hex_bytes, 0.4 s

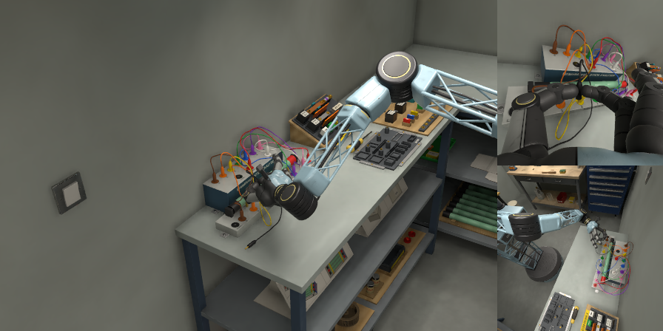R -35 958 1443, -40 32 86, 79 -34 50, 3, tips 0 -15 159, 30 98 174, 0 11 160, -30 98 174. Base. Camera 1099, -4 52 85, 100 7 0

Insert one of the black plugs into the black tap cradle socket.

7583A7772763ACAB72FFF80081A7F38007E680E8007E67E68007CE80C800800800
